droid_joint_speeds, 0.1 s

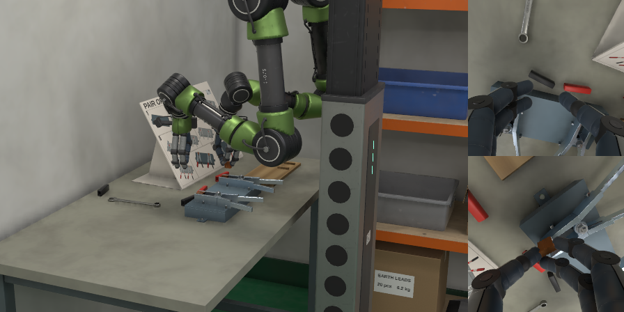R joints -50 -19 129 -30 -98 -106, 280 -34 899, -9 15 -98, -86 49 16, 4, tips 0 -13 145, 12 16 147, -12 -1 143. L joints -10 -15 129 37 -97 120, 356 106 929, 0 0 -100, 17 -99 0, 32, tips 0 25 145, 12 -24 147, -12 -24 147. Torso joints 676. Base. Camera -585 1971 1549, 37 -89 -28, -92 -39 0

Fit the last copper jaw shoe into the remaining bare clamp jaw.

[-0.08, -0.02, -0.16, 0.04, 0.27, 0.01, 1.00, 0.000, 0.000, 0.000, 0.000, 0.000, 0.000, 0.000, 0.000, 0.000, 0.00, 0.00, 0.00, 0.00, 0.00, 0.00, 0.74, 0.000, 0.000, 0.000, 0.000, 0.000, 0.000, 0.000, 0.000, 0.000, 0.000, 0.000, 0.000, 0.00]
